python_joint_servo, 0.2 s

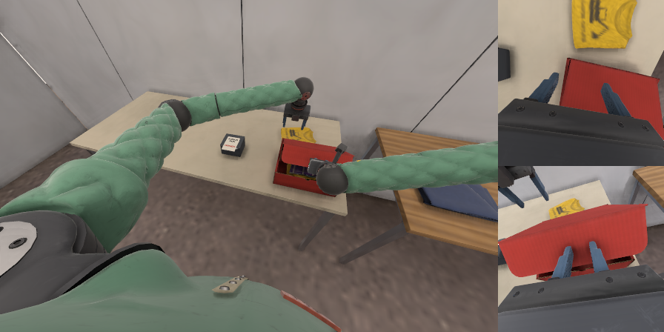R joints 97 41 -123 137 14 -84 113, 654 -121 220, 84 1 -54, 1 -100 0, 32. L joints 74 25 -77 90 64 -90 63, 880 17 212, 22 0 -98, 2 -100 0, 80. Torso joints 761. Base. Head 17 49. Camera 140 22 717, 62 20 -76, 29 -96 0
right.servo_j([1.696, 0.721, -2.153, 2.394, 0.248, -1.466, 1.980])
right.gripper.move(0.032)
left.servo_j([1.297, 0.442, -1.346, 1.568, 1.119, -1.563, 1.099])
left.gripper.move(0.080)
torso.move(0.761)
base.move(0.000, 0.000, 0.000)
head.move(0.299, 0.849)

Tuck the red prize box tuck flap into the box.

right.servo_j([1.696, 0.721, -2.153, 2.394, 0.248, -1.467, 1.979])
left.servo_j([1.303, 0.347, -1.358, 1.415, 1.192, -1.578, 1.057])
head.move(0.297, 0.849)
